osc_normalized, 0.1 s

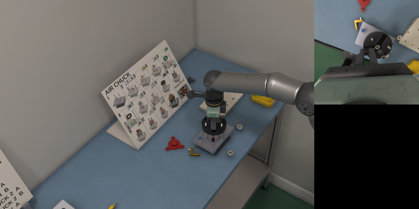R 598 172 154, 0 0 -100, 76 -65 0, 14. Base. Camera -197 790 1256, 64 -31 -70, -51 -85 -9

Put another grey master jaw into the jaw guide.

[0.000, -0.001, -0.013, -0.007, 0.000, 0.001, 0.88, 0.000, 0.000, 0.000]
